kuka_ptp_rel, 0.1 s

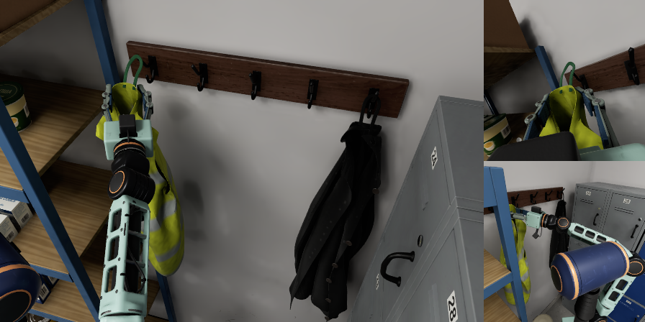R joints -100 -23 -33 97 37 9 -42, 291 455 1717, 29 95 12, 95 -28 -11, 63. Torso joints 454. Camera 136 -359 2231, 36 64 -68, 87 -49 0

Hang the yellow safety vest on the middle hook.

PTP_REL {A1 0.21, A2 -1.52, A3 -0.87, A4 0.46, A5 -0.43, A6 1.09, A7 -0.42}
GRIP(53.5)
